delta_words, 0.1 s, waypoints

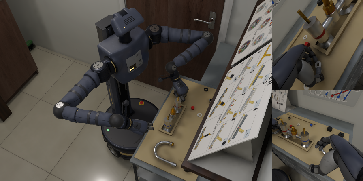R -48 1414 899, 16 87 47, 95 0 -32, 52, tips 15 13 124, 24 81 125, 6 80 125, -10 40 66, -21 40 59. L 173 1548 1176, 0 100 0, -56 0 83, 9, tips 18 -29 107, 18 -63 108, 6 -44 70, -10 -40 62, -21 -39 56. Base. Camera 1556, -5 77 63, 100 7 0

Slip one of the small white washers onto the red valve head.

R right 1 open 1t500500500i500500500m500500500r500500499l500500500 L right 1 up 3 near 1 cw 1 close 9t500495497i501507496m500500495r499500496l500499497 B501500499
